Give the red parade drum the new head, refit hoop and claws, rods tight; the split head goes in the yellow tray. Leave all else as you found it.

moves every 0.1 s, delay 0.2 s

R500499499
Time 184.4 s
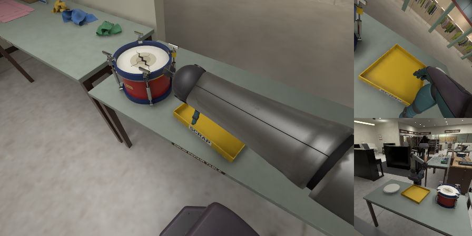C555 R527611331500600500573500569096t515488623i521606624m504606625r487607622l472604602e555533238 E547555

hold
R500499499i501500500r500489501l500498501
Ri502500500m501500500r500458494l502476507
Rm502500500r502437467l506446496
Rm502500500r503451448l507440468
Ri501500500l505464455
Rl501490466
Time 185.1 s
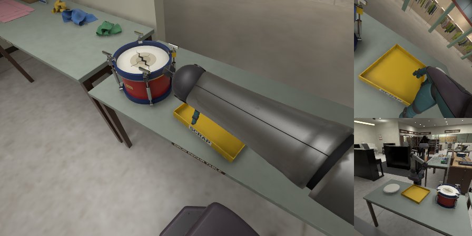C555 R527611331500600500573500569096t515488623i523606624m506606625r489542589l477548596e555533238 E547555

Rl500501485
Rr500501495
Rl500501497
R500496499e500497501
R500492499e500493501
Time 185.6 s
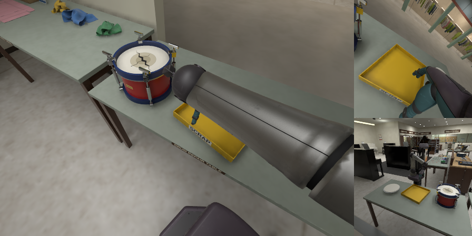C555 R527611331500600500573500569096t515488623i524605624m506606625r490540567l478539560e555533238 E547555

R500488499e500488501
R501484499e500484501
R501480499e500480501
R501475499e500476501
R500471499e500473500
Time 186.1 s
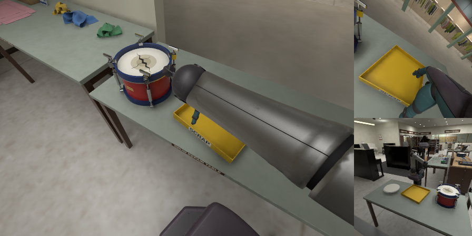C555 R527611331500600500573500569096t515488623i524605624m506606625r490540566l478539560e555533238 E547555

R500468499e500472499
R500467499e500472499
R500468499e500472499
R501469499e500472500
R501470499e500472500
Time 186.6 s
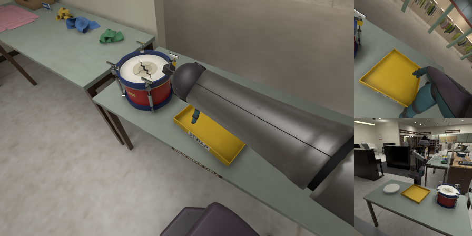C555 R527610331500600500573500569096t515488623i524605624m506606625r490540566l478539560e555533238 E547555

R501471499e500472500
R500473499e500472501
R500473499e501472501
R500472499e501472501
R501472499e501472501
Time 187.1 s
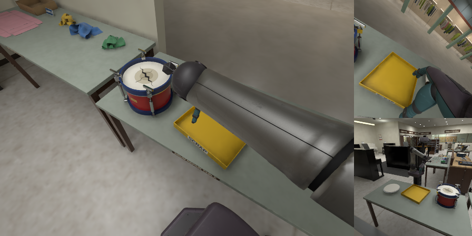C555 R527609331500600500573500569096t515488623i524605624m506606625r490540566l478539560e555533238 E547555

R500470498e500472500
R500471498e500472500
R500472498e500472501
R500471499e500472501
R501471499e500472501
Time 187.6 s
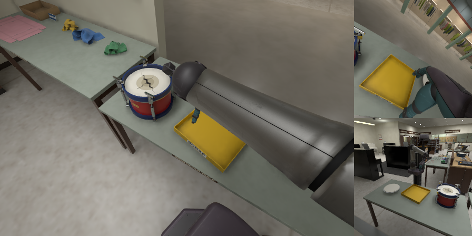C555 R527609331500600500573500569096t515488623i524605624m506606625r490540566l478539560e555533238 E547555

R501471499e500472501
R501472499e501472501
R500473499e501472502
R500471499e500472501
R500471499e500472501
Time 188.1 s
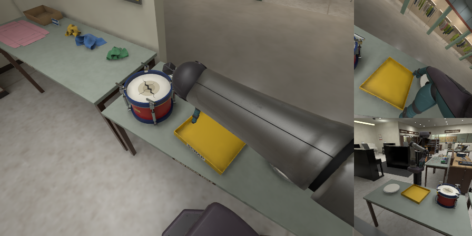C555 R527609331500600500573500569096t515488623i524605624m506606625r490540566l478539560e555533238 E547555

R500471499e500472501
R501471498e500472500
R501472499e500472501
R501471499e500472500
R500472499e500472501
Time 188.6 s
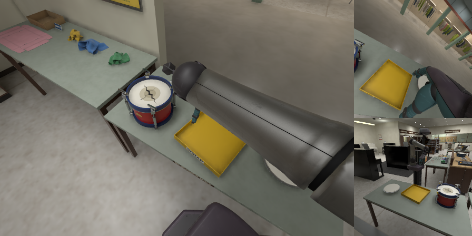C555 R527609331500600500573500569096t515488623i524605624m506606625r490540566l478539560e555533237 E547555

R500471499e500472501
R500471498e501472501
R501471498e501472501
R501472498e501472501
R501473499e500472501
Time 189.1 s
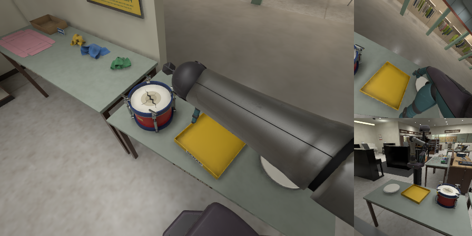C555 R527609331500600500573500569096t515488623i524605624m506606625r490540566l478539560e555533237 E547555

R500472499e500472501
R500472499e500472501
R500471499e500472501
R501471499e500472501
R501471499e500472501
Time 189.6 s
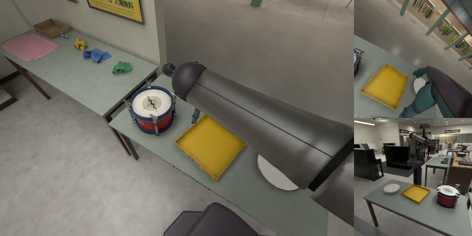C555 R527610331500600500573500569096t515488623i524605624m506606625r490540566l478539560e555533238 E547555

R500471498e500472501
R500473498e501472501
R500476498e501472503
R501480499e501475503
R501485499e501481503
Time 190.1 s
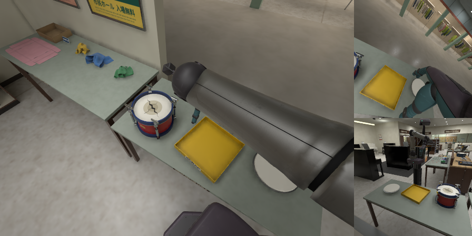C555 R527610331500600500573500569096t515488623i524605624m506606625r490540566l478539560e555533238 E547555

R501489499e500488502
hold
hold
hold
hold
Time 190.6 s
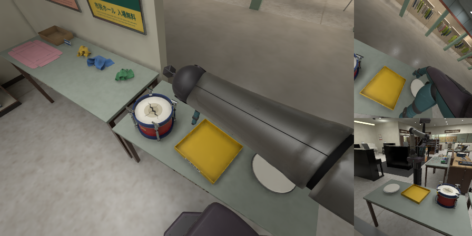C555 R527611331500600500573500569096t515488623i524605624m506606625r490540566l478539560e555533238 E547555

B501502502
B503507508
B507515516
B512524526
B516533535
B519540544
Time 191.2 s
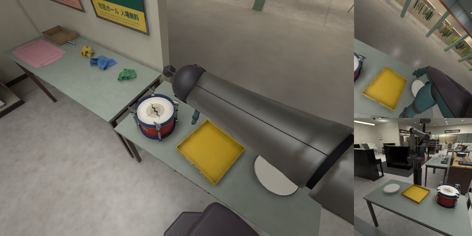C555 R527611331500600500573500569096t515488623i524605624m506606625r490540566l478539560e554533241 E547555

B521547551
B523553557
R499499499 B525557562
B526561566
B527563568
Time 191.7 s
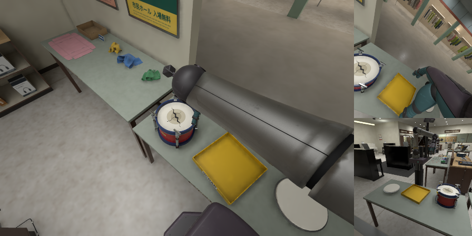C555 R527611331500600500573500569096t515488623i524605624m506606625r490540566l478539560e553533242 E547555

B527565570
B527564570
B527563568
B526560565
B525557562
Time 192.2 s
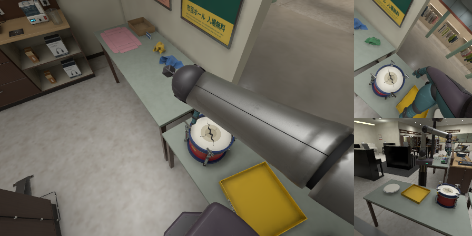C555 R527611331500600500573500569096t515488623i524605624m506606625r490540566l478539560e553533242 E547555

B523552557
B521546550
B518539542
B514531535
B511523526
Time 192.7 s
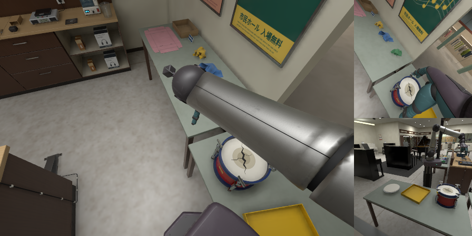C555 R527611330500600500573500569096t515488623i524605624m506606625r490540566l478539560e554533239 E547555

B507515517
B503507507
hold
hold
hold
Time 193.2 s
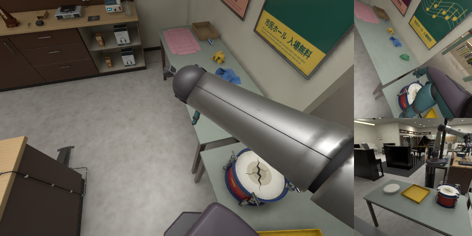C555 R528611330500600500573500569096t515488623i524605624m506606625r490540566l478539560e555533236 E547555

hold
hold
hold
hold
E499500
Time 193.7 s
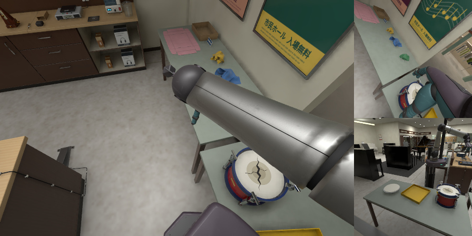C555 R527611331500600500573500569096t515488623i524605624m506606625r490540566l478539560e555533238 E547555

E487501
E464504
E432508
E400511
E372514
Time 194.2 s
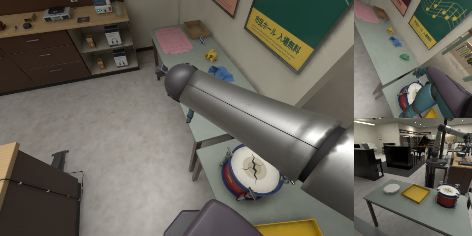C556 R515611333500600500564500577096t515488623i524605624m506606625r490540566l478539560e554533245 E540555

E353516
E343518
E344518
E355516
E375514
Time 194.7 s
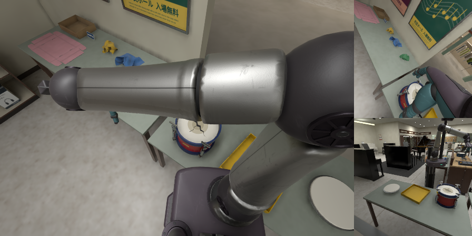C560 R441609315500600500494500600096t515488623i524605624m506606625r490540566l478539560e530531277 E496560

E404510
E438507
hold
hold
hold
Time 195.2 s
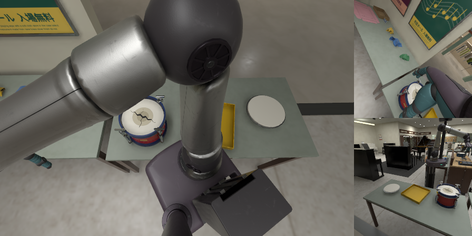C564 R409608277500600500447500585096t515488623i524605624m506606625r490540566l478539560e505530285 E468563

hold
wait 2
R504518511t500502501i500497501m500498500
R506536523t500512501i500485501m500488500
R509551533500499500500t500511501m500488500
R510556536t500513501i500490500m500488500
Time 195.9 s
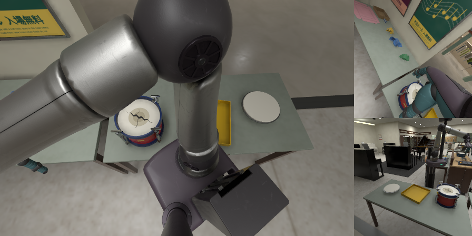C564 R408611277500600500446500584096t515489624i524603625m506605625r490540566l478539560e504530286 E467563

R510558536t500512500i500490500m500488500
R510558536t500512500i500489500m500488500
R510558536t500511500i500490500m500488500
R511558536500499500500t500511500i500489500m500488500
R511558536t500510500i500495500m500488500
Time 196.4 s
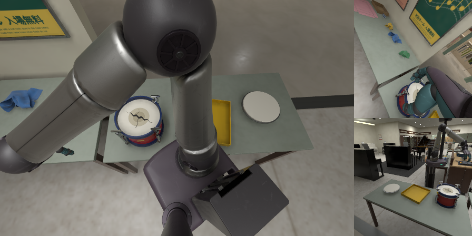C564 R411633291500600500445500584057t515510625i524581626m506583625r490540566l478539560e498532291 E467563

R511558536t500509500i500494500m500495500
R510558535t500503500i500496500m500496500
R510558535500499501500t500499500i500498500m500499500
R510558535t500505499i500496499m500496499r500500499l501500499
R511558535t500502500i500499500m500499500r499500500l501500500
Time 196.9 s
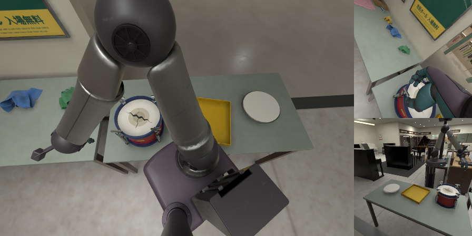C564 R415657305500600500444500583034t515522625i524571626m506571625r490540566l478539560e486538299 E467563

R511558535500499500500r500500501
R511558536i500501500m500501500r500500501
R510558536
R509555534
R507539524
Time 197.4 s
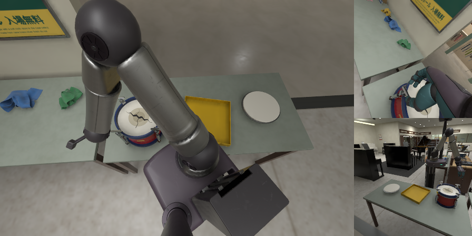C564 R418681320501600500443501582031t515524625i524570625m506569625r490540567l479539559e472551311 E467563

R505522513
R503507505501499501500
hold
hold
hold
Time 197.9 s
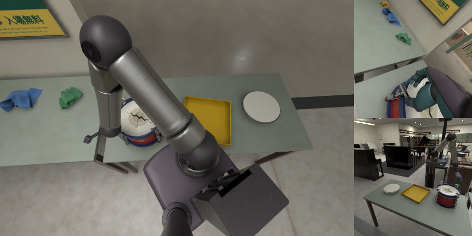C564 R420693327500600500443500582031t515524625i524570625m506570625r490540567l479539560e467559319 E467563

hold
hold
hold
R502498499
R503498499
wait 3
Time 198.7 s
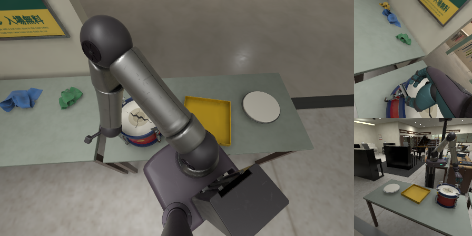C564 R420693327500600500443500582031t515524625i524570625m506570625r490540567l479539560e467559319 E467563

R501510500500504500500
R501520499499507500500
R501525499499507500500
R501521499500502500500
R502513500500487500500
R501506501500472500500
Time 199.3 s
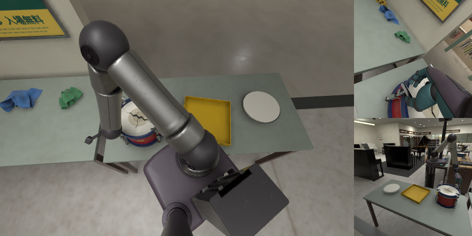C564 R420699327500600499448501585031t515524625i524570625m506570625r490540567l479539560e463565320 E467563

R501502501500463500500
R501500501500460500500
R501500500500460501500
R501499500500461501500
R501499499500462501500
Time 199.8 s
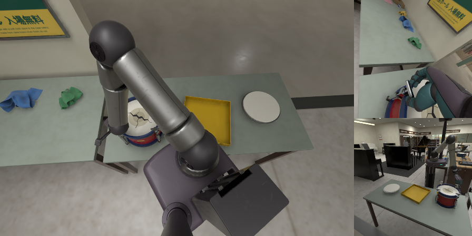C564 R420701327501600500419500559032t515523625i524570625m506570625r490540567l479539560e469566329 E467563

R501499499500463500500t497501499e538512537
R500500498500463500500t494502499i502497500
R500499499499464500500t492499499i502500500m500503500
R497499502499474500500t492498499
R494499507500486501500t495494499i502504499m500506500
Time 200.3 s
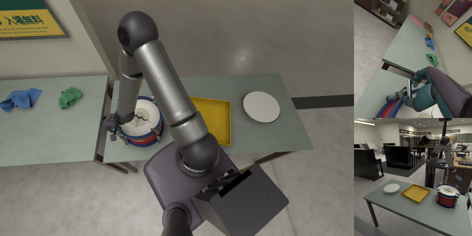C564 R419701327501600500401500512033t518523624i523572626m506570625r490540567l479539560e483570343 E467563

R487499511t499495500i502505500
R480499512t499493500i500506500m500506500
R470499509500500500500t500495500i499504500
R463499501t499497500
R467499485500498500500t499500500
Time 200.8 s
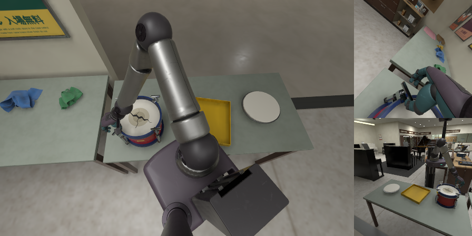C564 R415701330500600500400500494049t514513624i525578625m506578625r490540567l479539560e486574347 E467563

R479499471500496500500t500503500
R498499464500495501500t501506500
R515498464500494501500t503507501
R530499476500494500500t506507501
R538499490500493500500t507503501
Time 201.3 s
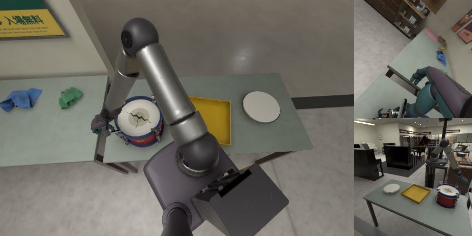C564 R406701323500600500400500490052t509512624i524579625m506579625r490540567l479539560e478574342 E467563

R535500510500493500500t506499500
R525500525499493500500t504496500
R507500532499493500500t501494500
R490500531500494500500t499494500
R475499519500494500500t496494500
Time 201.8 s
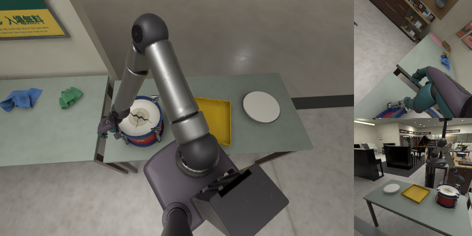C564 R416701324500600500402500481045t520519624i524579625m506579625r490540567l479539560e489576350 E467563

R467499505500493500500t494496500
R470499486500493501500t493500500
R478499471500493501500t494504500
R496499463500493501500t497506500
R513498463500493500500t500508500
